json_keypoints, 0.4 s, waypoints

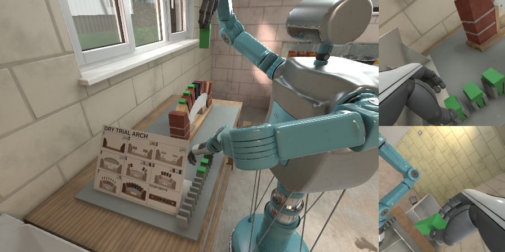R 405 -145 679, 24 15 -96, 28 93 22, 25, tips 15 26 125, 21 66 125, 4 67 125. L 424 -46 134, -6 -14 -99, -93 38 0, 50, tips 15 -15 124, 21 -79 125, 4 -79 125. Base. Camera 500 610 709, -3 -86 -50, -100 5 -2
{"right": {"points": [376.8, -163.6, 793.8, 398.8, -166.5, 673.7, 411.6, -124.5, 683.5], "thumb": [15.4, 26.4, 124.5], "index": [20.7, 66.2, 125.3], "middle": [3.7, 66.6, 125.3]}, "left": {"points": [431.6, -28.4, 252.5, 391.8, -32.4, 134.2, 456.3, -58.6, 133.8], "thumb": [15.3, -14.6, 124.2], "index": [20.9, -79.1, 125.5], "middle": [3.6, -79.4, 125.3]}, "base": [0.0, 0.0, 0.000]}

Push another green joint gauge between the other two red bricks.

{"right": {"points": [377.0, -163.6, 793.4, 401.2, -159.2, 675.0, 409.6, -131.7, 681.5], "thumb": [16.5, 43.1, 120.2], "index": [20.3, 56.2, 122.4], "middle": [4.0, 60.9, 123.5]}, "left": {"points": [431.8, -29.0, 239.4, 392.3, -32.8, 120.9, 456.9, -58.7, 120.6], "thumb": [15.2, -15.1, 124.2], "index": [20.9, -77.7, 125.5], "middle": [3.6, -78.6, 125.2]}, "base": [0.0, 0.1, 0.000]}
